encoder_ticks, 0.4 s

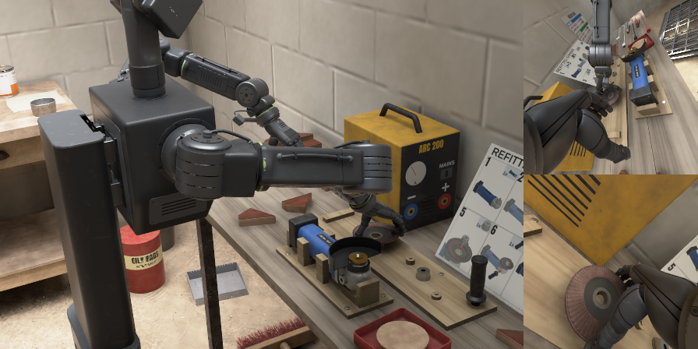R joints 81 13 -116 81 41 -57 96, 578 -14 31, 0 0 -100, 100 -3 0, 81, tips 13 -20 98, 18 101 97, 3 98 100, -11 92 101, -24 91 83. L joints 110 68 -124 123 95 -36 -12, 437 192 180, 0 0 -100, -50 87 0, 62, tips 13 -2 104, 17 -76 105, 3 -77 105, -10 -77 102, -23 -76 91. Torso joints 815. Base. Camera -284 -1181 856, 39 82 -41, 89 -45 -5
2965,2199,731,2969,2516,1395,3137,81,13,-20,98,18,101,97,3,98,100,-11,92,101,-24,91,83,3295,2823,638,3445,3127,1635,1916,62,13,-2,104,17,-76,105,3,-77,105,-10,-77,102,-23,-76,91,815,0,0,2048

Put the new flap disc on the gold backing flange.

2974,2202,734,2977,2524,1390,3133,81,12,1,104,17,84,103,3,89,102,-10,88,102,-24,91,83,3295,2823,638,3445,3127,1635,1916,62,13,-2,104,17,-76,105,3,-77,105,-10,-77,102,-23,-78,90,816,0,0,2048
